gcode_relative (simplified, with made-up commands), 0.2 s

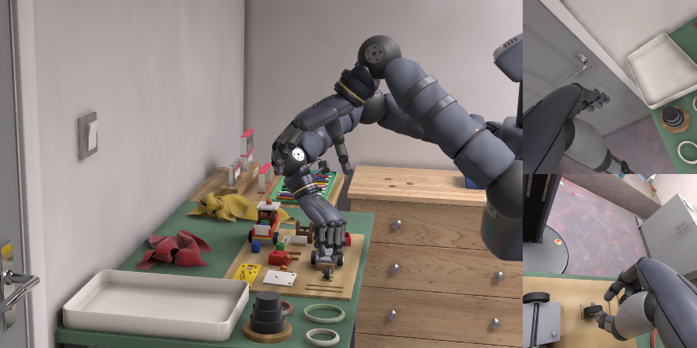R 478 31 920, 0 1 -100, -78 63 0, 8, tips 15 29 124, 16 61 124, 6 43 73, -10 41 65, -21 39 59. L 521 389 1200, 0 0 -100, -100 0 0, 96, tips 15 12 123, 21 -106 124, 4 -106 125, -13 -107 122, -28 -104 102. Camera 533 1865 1550, 5 -97 -24, -100 -6 2

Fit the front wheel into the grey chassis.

T1 G91 G1 X0.9 Y-0.9 Z-0.5 A-0.3 B-0.1 C19.0 S11.6
T1 M100 (thumb) -0.4 -2.0 0.5
T1 M100 (index) -0.5 4.1 0.9
T1 M100 (middle) 0.1 -0.4 1.2
T1 M100 (ring) 0.0 0.0 0.9
